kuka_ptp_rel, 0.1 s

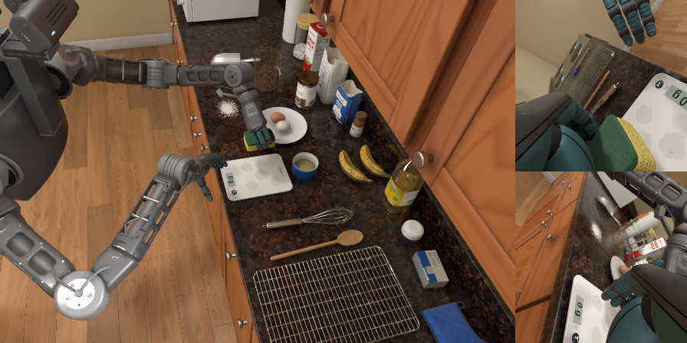R joints 67 34 -69 109 67 -57 -23, 524 19 125, 40 4 -91, 6 100 7, 96, tips 15 -12 123, 21 106 124, 4 106 125, -13 106 122. L joints 50 37 -33 87 74 -72 -55, 652 207 123, 36 1 -93, -24 97 -8, 46, tips 16 -12 125, 21 -73 126, 4 -73 126, -13 -69 122. Torso joints 447. Base. Camera 658 -759 1099, 0 65 -76, 100 7 5

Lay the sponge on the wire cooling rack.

R: PTP_REL {A1 -0.01, A2 -0.04, A3 -0.01, A4 0.00, A5 -0.04, A6 0.01, A7 0.05}
L: GRIP(30.5)
SET_base({forward 0.0, left 0.0, turn_left -2.22})
